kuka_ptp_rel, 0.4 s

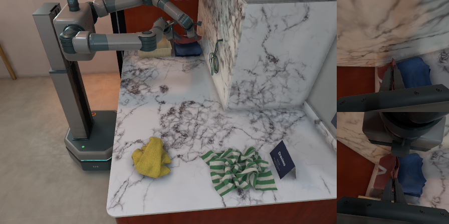R joints 91 6 -96 90 53 -49 107, 710 218 123, 53 54 -65, 7 -80 -60, 7. L joints 103 11 -120 65 70 -85 -128, 844 232 123, 40 58 -71, 8 -79 -60, 7. Torso joints 687. Base. Camera 603 -1569 959, 1 75 -66, 100 -2 -1

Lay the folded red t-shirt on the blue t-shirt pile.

R: PTP_REL {A1 -5.10, A2 5.97, A3 0.63, A4 3.27, A5 -5.38, A6 5.16, A7 1.48}
R: GRIP(4.6)
L: PTP_REL {A1 -4.24, A2 -6.95, A3 -1.61, A4 -7.37, A5 -1.64, A6 -1.94, A7 -0.16}
L: GRIP(5.1)
SET_torso({t1 -1.4})
